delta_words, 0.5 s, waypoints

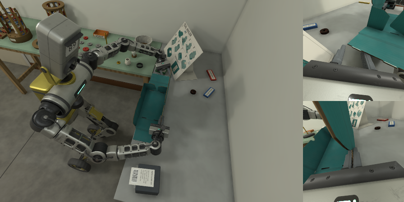R 123 844 530, 22 14 97, 98 -3 -21, 2. L 178 861 911, 32 36 -87, -94 22 -25, 45. Base. Camera 907, 6 79 61, 100 -7 0

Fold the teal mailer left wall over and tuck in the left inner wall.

R right 1 down 5 away 5 tipnear 4 tipleft 1 close 2 L left 7 up 19 near 14 tipnear 3 ccw 7 tipleft 15 B500500500
